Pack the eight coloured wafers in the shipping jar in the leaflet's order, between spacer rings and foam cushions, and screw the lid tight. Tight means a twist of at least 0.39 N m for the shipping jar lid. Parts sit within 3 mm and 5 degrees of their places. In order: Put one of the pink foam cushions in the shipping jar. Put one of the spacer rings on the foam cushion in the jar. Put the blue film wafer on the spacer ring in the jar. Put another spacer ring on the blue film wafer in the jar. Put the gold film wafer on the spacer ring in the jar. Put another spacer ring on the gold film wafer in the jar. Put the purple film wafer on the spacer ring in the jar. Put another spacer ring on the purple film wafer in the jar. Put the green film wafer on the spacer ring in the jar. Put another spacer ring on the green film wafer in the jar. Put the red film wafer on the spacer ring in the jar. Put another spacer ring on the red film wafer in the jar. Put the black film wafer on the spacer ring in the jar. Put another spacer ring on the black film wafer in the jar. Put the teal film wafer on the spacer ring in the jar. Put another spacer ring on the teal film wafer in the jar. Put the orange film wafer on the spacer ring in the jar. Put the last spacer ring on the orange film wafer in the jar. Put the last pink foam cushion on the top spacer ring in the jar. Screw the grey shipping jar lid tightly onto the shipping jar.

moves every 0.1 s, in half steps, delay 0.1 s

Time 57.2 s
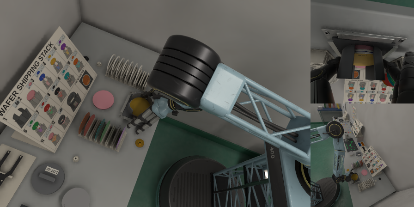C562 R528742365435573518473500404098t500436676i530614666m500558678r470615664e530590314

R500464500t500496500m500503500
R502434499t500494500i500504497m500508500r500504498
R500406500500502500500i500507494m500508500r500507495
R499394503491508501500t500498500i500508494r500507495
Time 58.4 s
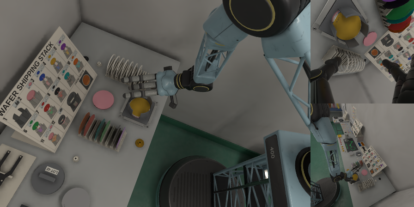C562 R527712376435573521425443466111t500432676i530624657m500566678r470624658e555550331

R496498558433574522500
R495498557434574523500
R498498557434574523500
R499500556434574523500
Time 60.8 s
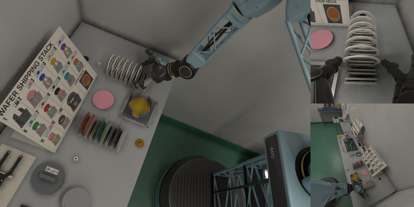C562 R525736406434571524534500594105t500435676i530624657m500563678r470623658e604575387

Rm500494500
Rt500501500
hold
Rt500499500
Rt500501500i500497503m500496500r500499500
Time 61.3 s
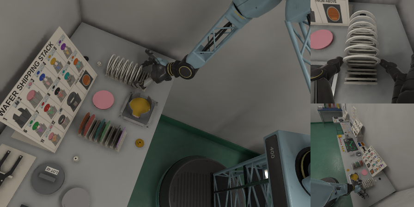C562 R525736406434571524534500594097t500438676i530624657m500557678r470623658e604575387

Ri500495505r500498502
R501490497t500503500i500493506m500495500r500498502
R501478497i500495504r500499500
R500458500t500503500i500498501r500499500
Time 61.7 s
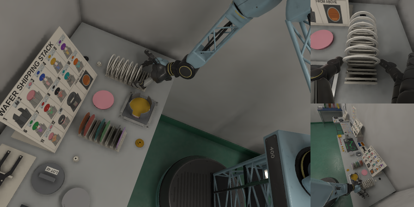C562 R525735406434571524534500594095t500437676i530619662m500556678r470620661e604575387

R500440500i500498501e507444478
R500428500i500497502r500496503e511432473
R499426496503496498500e514432471
R498432494513484494500e504434466
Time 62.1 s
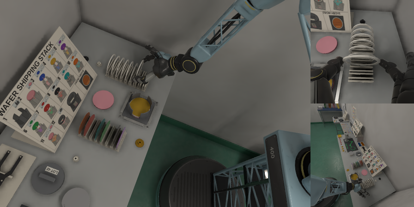C562 R525722406434571524534500594095t500437676i530616664m500556678r470617663e605564383

R499442488525468488500
R498462479543450481500
R501482470555434474500
R500494461561426473500
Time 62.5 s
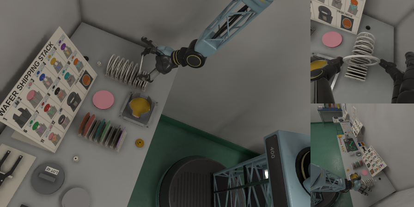C562 R525712402435573523506475597095t500438676i530615665m500556678r470614665e602552374

R501498456561426473500
R502498453560426474500
R501498448557426473500
R502500446557426473500
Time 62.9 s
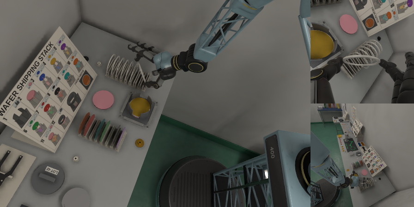C562 R525712393437575521452442565095t500438676i530615665m500556678r470614665e584546360

R503500444558426475500
R503500444558424475500
R503500444556424476500
R502500446556424476500
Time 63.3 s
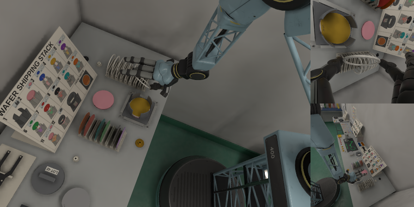C562 R526711382440578518421439502095t500438676i530615665m500556678r470614665e568545343

R504502446556422476500
R504500449556418476500
R503508454556418476500
R502520460556416479500
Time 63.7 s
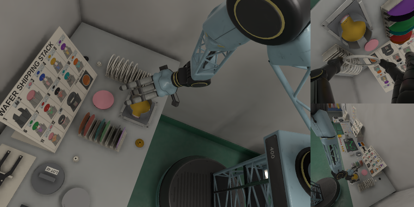C562 R527711371443581516432465436095t500438676i530615665m500556678r470614665e554547324

R502538467548426482500
R501556477539442486500
R501558487525464490500
R501546494511484495500
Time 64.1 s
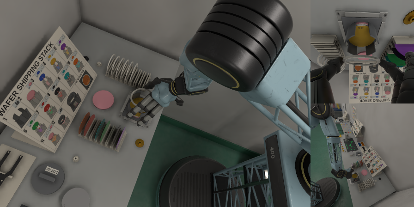C562 R528720365446583514470497405095t500438676i530615665m500556678r470614665e540558308

R502526499504496499500
hold
hold
R499500498
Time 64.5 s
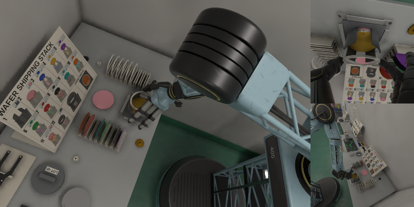C562 R528725364446583515474500403095t500438676i530615665m500556678r470614665e536566306

R500504500
R503506501
R503512501
R502518499
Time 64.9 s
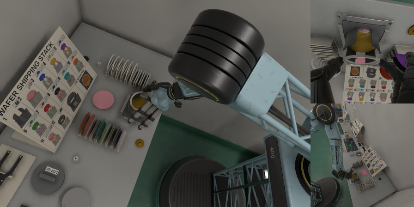C562 R528726364446583515474500404095t500438676i530615665m500556678r470614665e535567307

R500526500
R500534500
R502544499502500506500
R502548499503500512500
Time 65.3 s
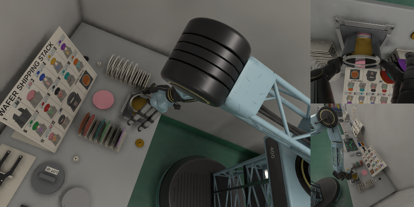C562 R528732364446583515474500404095t500438676i530615665m500556678r470614665e533572308

R503546498505500521500
R503538501507500524500
R506526501506500520500
R504516499505500514500
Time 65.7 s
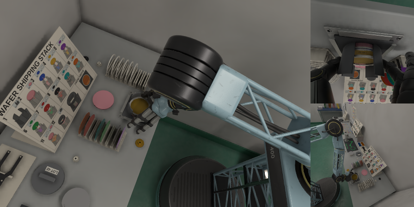C562 R528741364435574518473500404095t500438676i530615665m500556678r470614665e530588312

hold
R502504499
hold
hold
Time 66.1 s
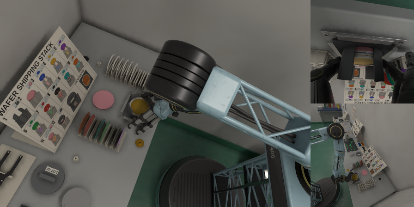C562 R528742364432571519473501404096t500437676i530615665m500556678r470614665e529593314

Rt500497500m500503500r500497502
hold
Rt500497500m500503500
Rt500497500m500503500r500497502
Rt500497500m500503500
Rm500503500r500497502
Rt500498500m500503500r500497502
Rt500498500m500503500
Rr500497502
Rm500502500r500497502
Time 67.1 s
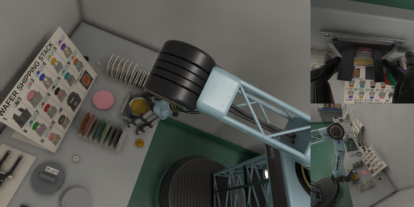C562 R528742364432571519473500404109t500432676i530615665m500564678r470607670e529593314

Rt500499500
Rm500502500r500497502
R500498500
R500484500r500497502
R500464500m500501500
R500432500r500497501
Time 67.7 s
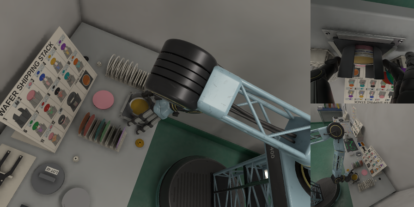C562 R528740364432571519473501404111t500431676i530615665m500565678r470603672e529592314

R499406498498500501500r500497501
R498394494491508504500m500501500r500497501e529392478
R497396492482518505500r500497501e533392470
R492416484465536509500r500497501
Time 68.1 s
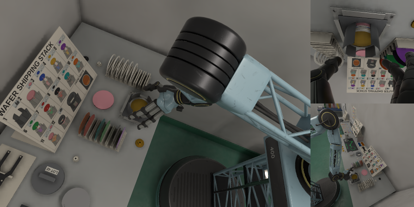C562 R528721364431570519470496405112t500431676i530614665m500566678r470600674e533575310

R487440477451554514500r500497501
R484468470438568518500r500497501
R482488459427574521500r500498501
R475498449424578523500
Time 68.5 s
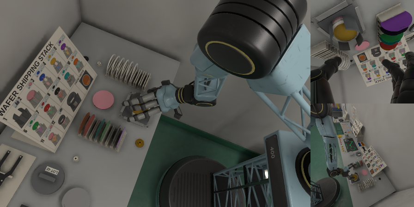C562 R526710358432570521438460433112t500431676i530614665m500566678r470596675e544555312

R472500444424580523500
R473500439425578522500r500499501
R473500439424578523500
R471500440424578523500r500498501
